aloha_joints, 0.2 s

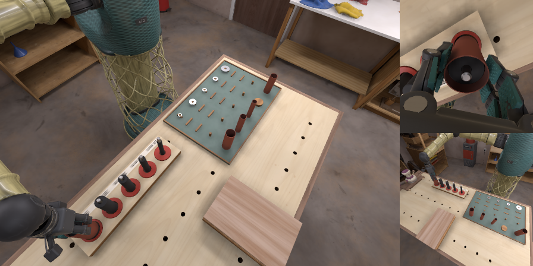R joints 111 60 55 75 -75 -77 -140, 812 -615 1037, -1 0 -100, -50 -87 1, 52. Torso joints 740. Base. Camera 1072 -383 1697, -37 35 -86, 63 78 4
[1.938, 1.048, 0.955, 1.303, -1.315, -1.350, -2.448, 0.47, 0.740, 0.000, 0.000, 0.000]

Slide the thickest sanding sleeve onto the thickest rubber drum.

[1.924, 1.048, 0.946, 1.302, -1.314, -1.325, -2.451, 0.45, 0.740, 0.000, 0.000, 0.000]
